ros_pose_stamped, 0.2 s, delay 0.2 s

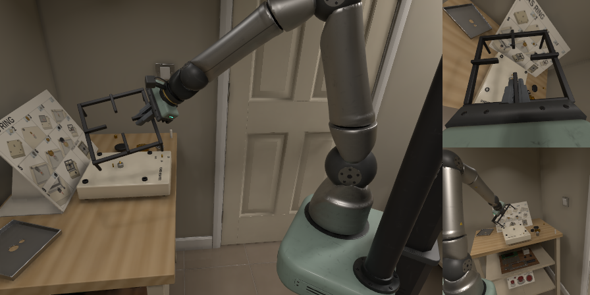R 614 119 269, 73 22 -64, 67 -38 63, 8. Base. Camera 25 686 582, 43 -78 -45, -87 -50 4
pose: {position: {x: 0.6140, y: 0.1188, z: 0.2695}, orientation: {x: 0.729, y: 0.539, z: 0.398, w: 0.141}}
gripper: {position: 0.0079}
base: {forward: 0.0000, left: 0.0000, turn_left: 0.000}

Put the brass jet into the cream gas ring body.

pose: {position: {x: 0.5761, y: 0.1754, z: 0.2465}, orientation: {x: 0.762, y: 0.514, z: 0.391, w: 0.038}}
gripper: {position: 0.0000}
